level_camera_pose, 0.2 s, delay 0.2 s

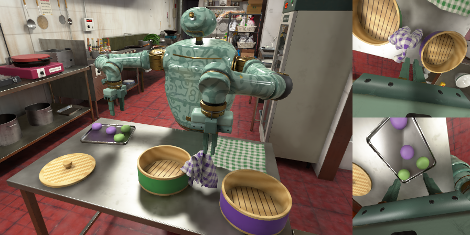R -286 408 961, 0 100 0, 45 0 89, 60. L 103 345 528, 1 100 1, 97 0 -24, 10. Base. Camera 554, 1 42 91, 100 -1 0
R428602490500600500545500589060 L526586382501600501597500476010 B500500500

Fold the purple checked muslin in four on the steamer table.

L534599376501600501597500476005
